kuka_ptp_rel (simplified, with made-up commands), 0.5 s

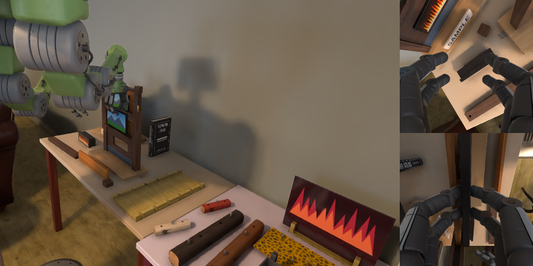R joints -48 44 34 30 128 137 -5, 477 242 262, 1 -1 -100, -100 -2 -1, 5, tips 18 -11 146, 18 11 146, -18 10 146, -18 -12 146. L joints 54 -14 60 67 63 -113 37, 449 523 195, 53 -1 -85, -57 -75 -35, 51, tips 19 34 147, 18 -34 147, -18 -33 146, -18 34 147. Torso joints 642. Base. Camera -129 -805 627, 71 61 -35, 68 -73 11

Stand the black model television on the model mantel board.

R: GRIP(12.5)
R: SET_thumb({thumb_x 0.0, thumb_y -18.0, thumb_z 6.7})
R: SET_index({index_x 0.0, index_y 24.2, index_z 10.2})
R: SET_middle({middle_x 0.0, middle_y 23.4, middle_z 10.0})
R: SET_ring({ring_x 0.0, ring_y -21.0, ring_z 9.1})
L: GRIP(51.4)
